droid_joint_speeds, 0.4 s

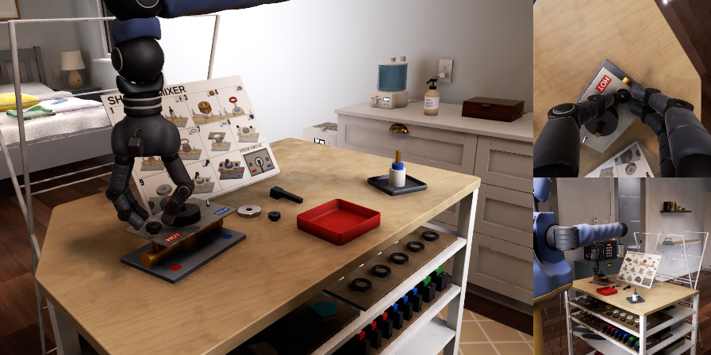R joints 91 2 -97 75 -82 2 133, 789 179 103, 3 1 -100, 86 50 3, 26, tips 0 -25 176, 15 23 178, -15 23 178. Torso joints 743. Camera 233 694 420, 50 -80 -33, -85 -52 -4

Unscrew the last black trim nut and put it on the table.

[0.08, -0.03, -0.20, 0.01, 0.15, 0.13, 0.55, 0.83, 0.000, 0.000, 0.000, 0.000, 0.000, 0.000, 0.000, 0.000, 0.000, 0.002]
